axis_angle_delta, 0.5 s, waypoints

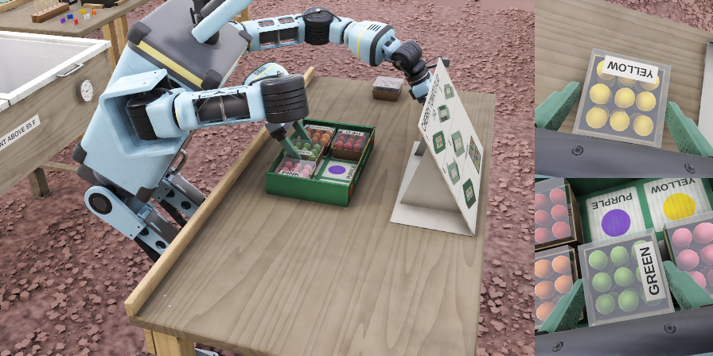R 396 -19 856, 56 -7 -82, -13 -99 0, 88. L 771 283 846, 56 -6 -83, -10 -100 0, 100. Base. Camera 644 -1392 1636, -21 82 -53, 97 22 -4

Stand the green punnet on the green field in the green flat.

right position: -0.1 0.0 -0.6; gripper: 10.3
left position: 0.1 0.0 0.0; rotation: 0.05 -0.11 0.99 0.5; gripper: 8.5
base: 0.0 0.0 0.0
